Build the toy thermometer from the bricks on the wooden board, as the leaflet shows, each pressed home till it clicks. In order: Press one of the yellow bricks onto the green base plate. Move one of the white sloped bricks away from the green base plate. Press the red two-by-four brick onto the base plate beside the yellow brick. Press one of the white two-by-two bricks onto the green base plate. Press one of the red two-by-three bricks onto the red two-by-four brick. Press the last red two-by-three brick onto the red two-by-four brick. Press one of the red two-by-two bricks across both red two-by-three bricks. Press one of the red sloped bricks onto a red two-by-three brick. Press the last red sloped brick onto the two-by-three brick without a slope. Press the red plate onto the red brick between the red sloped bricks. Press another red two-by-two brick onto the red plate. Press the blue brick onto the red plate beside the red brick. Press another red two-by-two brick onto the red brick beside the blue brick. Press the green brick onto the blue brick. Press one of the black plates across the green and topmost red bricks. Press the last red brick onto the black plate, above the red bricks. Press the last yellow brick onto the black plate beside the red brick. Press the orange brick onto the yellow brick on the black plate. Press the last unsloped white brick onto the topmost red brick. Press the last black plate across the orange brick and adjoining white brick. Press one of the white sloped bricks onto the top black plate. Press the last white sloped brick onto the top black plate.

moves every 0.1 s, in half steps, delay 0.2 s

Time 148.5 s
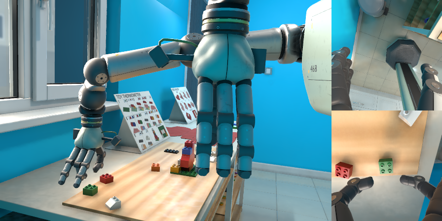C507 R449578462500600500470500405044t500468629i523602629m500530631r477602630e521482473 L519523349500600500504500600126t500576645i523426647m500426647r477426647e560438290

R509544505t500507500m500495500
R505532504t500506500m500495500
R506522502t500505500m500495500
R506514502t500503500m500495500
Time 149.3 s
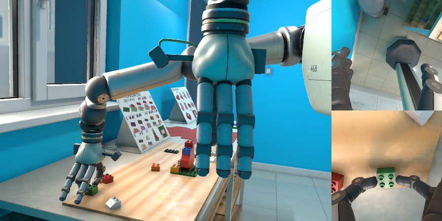C507 R450589462500600500471500404029t500475630i523602629m500522631r477602630e522491468 L519523348500600500504500600126t500576645i523426647m500426647r477426647e560438290

Rt500506496i500499501m500488494r500498502
Rt500514492i500496504m500477485r500495504
Rt500519489i500494505m500471480r500494505
Ri500493506m500472481r500494505
R508494503t500520489i500494505m500470481r500494505
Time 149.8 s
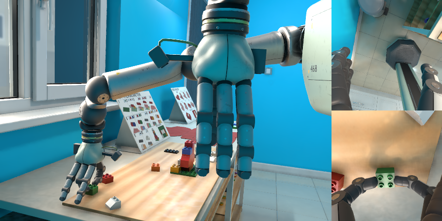C507 R450589462500600500471500404026t500476628i523601630m500519630r477600631e522491468 L518523348500600500504500600126t500576645i523426647m500426647r477426647e560438290

R508488503i500494505r500493505
R506478502t500521488i500494505r500493504
R509470503m500471479r500493504
R519462513500496500500t500521487i500497502r500493504
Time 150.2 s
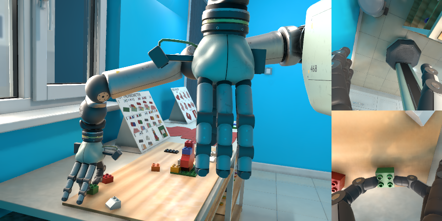C507 R450588463500600500471500404025t500476629i523594636m500519630r477593637e522490469 L518523348500600500504500600126t500576645i523426647m500426647r477426647e560438290

R532454523500488500500r500493504
R548446539500478500500r500493504
R564448549498470499500i500501499r500493503
R573452554499460497500
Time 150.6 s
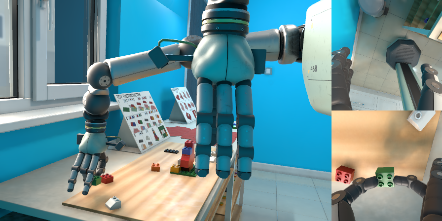C507 R453580465499600501475501403025t500476630i523588641m500519631r477585642e521481483 L518523348500600500504500600126t500576645i523426647m500426647r477426647e560438290

R577456559499452497500
R580460562501450498500
R580464564501450496500
R580468564501450496500
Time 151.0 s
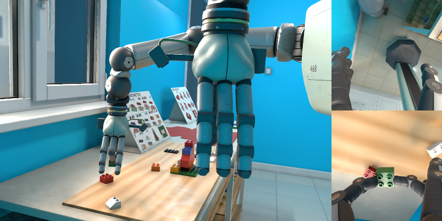C507 R467569477499600500504500400025t500476630i523585643m500519631r477578645e528470512 L519523349500600500504500600126t500576645i523426647m500426647r477426647e560438290

R580470564499450497500
R582472565499450497500
R583474567501448498500
R581476567501450498500
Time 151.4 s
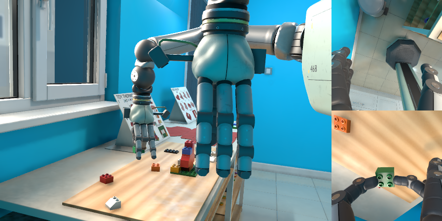C507 R481562489499600501537501407025t500476630i523584643m500519631r477578645e541463531 L519523349500600500504500600126t500576645i523426647m500426647r477426647e560438290

R581478567501450498500e579484560
R582482565501450498500
R583486567501450498500
R581494567501454498500
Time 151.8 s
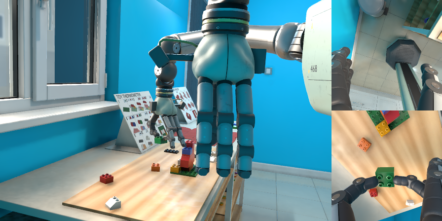C507 R501556506499600500573501432024t500476630i523584643m500518631r477578645e558460547 L519523349500600500504500600126t500576645i523426647m500426647r477426647e560438290

R576504563500460500500
R560516547500470500500
R539524530501480498500
R516518514
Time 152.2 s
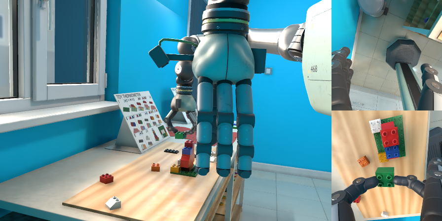C507 R518554521499600500592501461024t500476630i523584643m500518630r477578645e579463558 L519523349500600500504500600126t500576645i523426647m500426647r477426647e560438290

R505508504
R503500499502500501500
hold
hold
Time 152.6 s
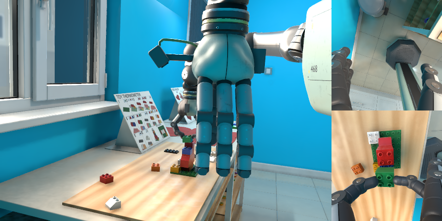C507 R523558525500600500595500469024t500476630i523584643m500518630r477578645e584466560 L518523349500600500504500600126t500576645i523426647m500426647r477426647e560438290

hold
hold
R501498498
hold
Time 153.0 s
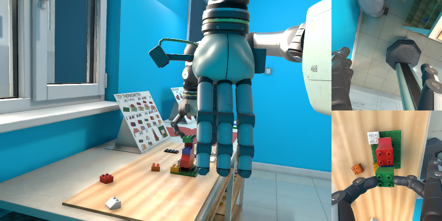C507 R524558525500600500595501469024t500476630i523584643m500518630r477578645e585466560 L519523349500600500504500600126t500576645i523426647m500426647r477426647e560438290

R501498498
Rt500521485m500471480
hold
hold
R505502497503500511500
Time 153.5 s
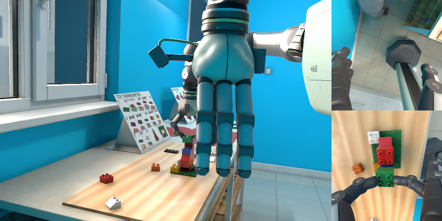C507 R523558525500600500595500469024t500476630i523584643m500518630r477578645e584466560 L519523349500600500504500600126t500576645i523426647m500426647r477426647e560438290

R508506496505500523500
R507512498503500518500
R504518501
R501520503
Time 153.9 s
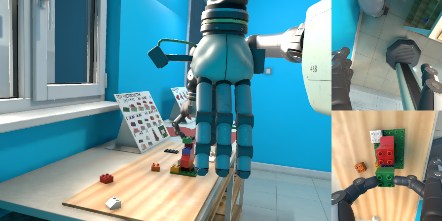C507 R524559525490599502595510470024t500476630i523584643m500519631r477578645e589468561 L518523349500600500504500600126t500576645i523426647m500426647r477426647e560438290

R502520501
R504510501
R506502500
R504500501
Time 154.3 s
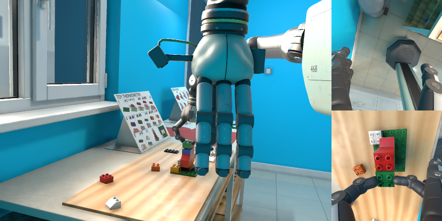C507 R524564525489599502595511470024t500476630i523584643m500519631r477578645e590470561 L518523349500600500504500600126t500576645i523426647m500426647r477426647e560438290

hold
R497500501
R496500501
R497500501
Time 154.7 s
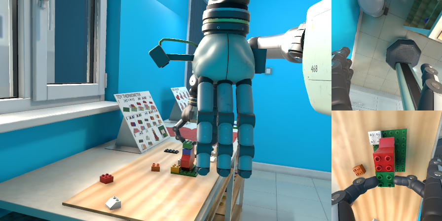C507 R524564525489599502595511470024t500477630i523584643m500519630r477578645e591470561 L519523349500600500504500600126t500576645i523426647m500426647r477426647e560438290

R502504501
R503514499
R503522499
R501518498
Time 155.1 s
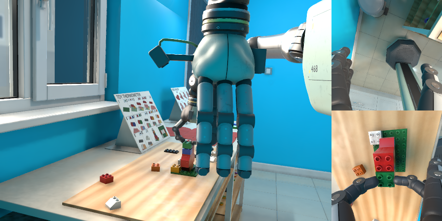C507 R524564526489599502595511470025t500477630i523584643m500519630r477578645e590470561 L519523349500600500504500600126t500576645i523426647m500426647r477426647e560438290

Rt500520488m500470480
hold
hold
R503506499t500511495i500502499m500483492
R503498499t500500501i500501500m500499500
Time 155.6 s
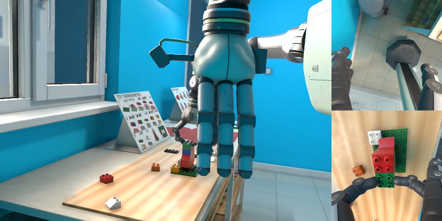C507 R524565525488599502595512470025t500476629i523584643m500519629r477578645e590470561 L519523349500600500504500600126t500576645i523426647m500426647r477426647e560438290

R500498500t500499500
Rm500501500
Rt500498500m500501500
R503498499t500498500m500502500r500502499
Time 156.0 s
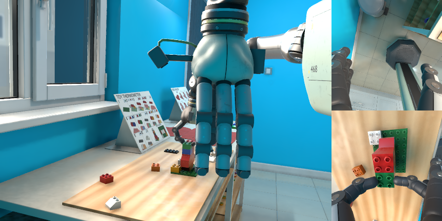C507 R524565526489599502595511470026t500475629i523585643m500519629r477578645e590470561 L518523349500600500504500600126t500576645i523426647m500426647r477426647e560438290

R503492499t500495500i500504498m500506501r500506497
R501486498t500493500i500511493m500510501r500515492
R501478498i500512491r500515492
R503470499t500496500i500508494r500516489
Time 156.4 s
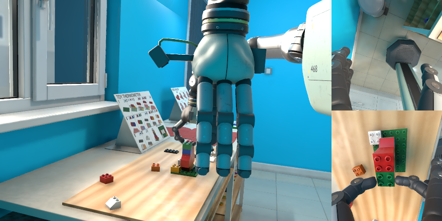C507 R524564525489599502595511470032t500473629i523587641m500523630r477581643e590470561 L519523349500600500504500600126t500576645i523426647m500426647r477426647e560438290

R503456499r500511492
R503448499i500510491r500508493
R503462499r500505496
R503488499
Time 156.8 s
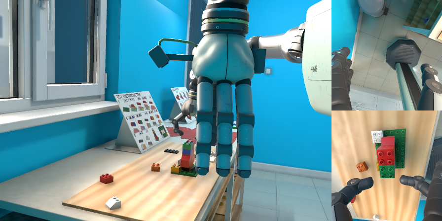C507 R524557525488599502595512470044t500468628i523594637m500530631r477598632e592469562 L519523349500600500504500600126t500576645i523426647m500426647r477426647e560438290

Ri500506495r500502499
hold
Rt500501500i500503498 B500501499
Ri500502498 B501504489
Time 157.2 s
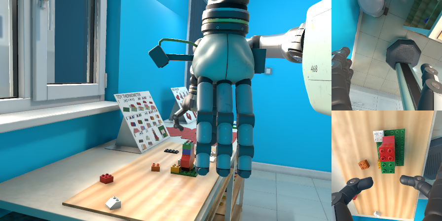C507 R524554525489599502595511470045t500468629i523599632m500530631r477603629e592469562 L518523349500600500504500600126t500576645i523426647m500426647r477426647e560438290

B503510472
B506515458
Ri500501499 B506517455
B505514463
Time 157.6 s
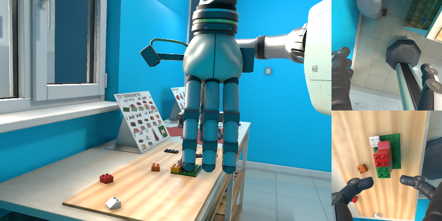C507 R528554527489599503593511466044t500468629i523601630m500530631r477603629e597468561 L516523351500600500508500600126t500576645i523426647m500426647r477426647e555438290

B502508480
hold
hold
hold
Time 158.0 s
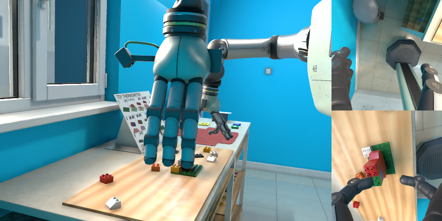C507 R537554530489599504589511456044t500468629i523602629m500530631r477603629e610469557 L506523356500600500519500598126t500576645i523426647m500426647r477426647e539438293

hold
hold
hold
hold
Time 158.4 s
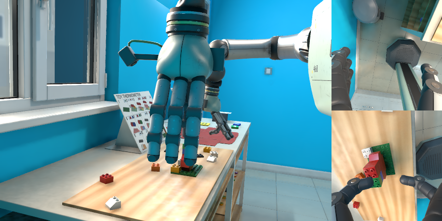C507 R538554531489599504589511456044t500468629i523602629m500530631r477603629e611469557 L507523357500600500519500598126t500576645i523426647m500426647r477426647e539438293

hold
hold
R497486509500508500500
R489474526498518499500
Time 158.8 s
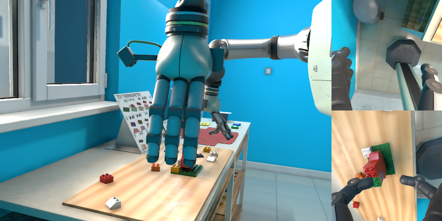C507 R538554531489599504589511456044t500468629i523602629m500530631r477603629e610469557 L507523357500600500519500598126t500576645i523426647m500426647r477426647e539438293

R477478551497534501500
R467492575496548501500
R460504590496556501500
R459514594496560499500
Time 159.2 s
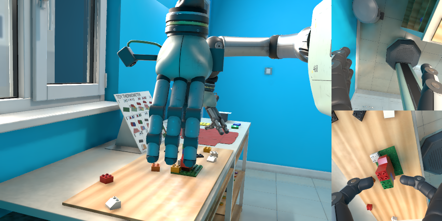C507 R534550539490599504579511440044t500468629i523602629m500530631r477603629e610468557 L507523357500600500519500598126t500576645i523426647m500426647r477426647e539438293

R461522592496560499500
R459526592496562499500
R460530588496560499500e432494488
R463534587496560499500e427500484
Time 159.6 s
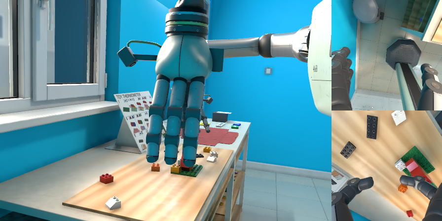C507 R525553557493600504550507413044t500468629i523602629m500530631r477603629e602467556 L507523357500600500519500598126t500576645i523426647m500426647r477426647e539438293

R463538587496558499500e415508476
R464544583497558497500
R470540566499550497500
R477542549499540497500
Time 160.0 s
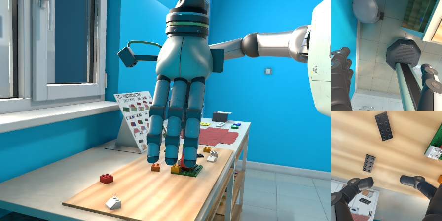C507 R516563579497600502500502400044t500468629i523602629m500530631r477603629e586467553 L507523357500600500519500598126t500576645i523426647m500426647r477426647e540438292

R482540542498534499500
R488538530500528500500
R494538519501520498500
R496522507500510500500
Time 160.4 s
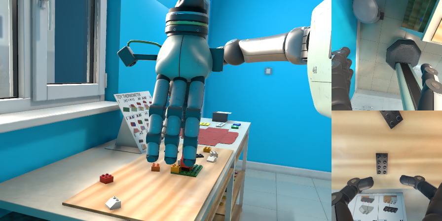C507 R510573590499600500470499405044t500468629i523602629m500530631r477603629e566476544 L507523357500600500519500598126t500576645i523426647m500426647r477426647e540438292

hold
hold
R505496497502500501500
hold
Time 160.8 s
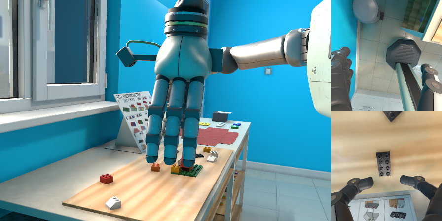C507 R509578592500600499464499407044t500468629i523602629m500530631r477603629e557484536 L506523357500600500519500598126t500576645i523426647m500426647r477426647e540438292

R503498497
hold
hold
R506496496
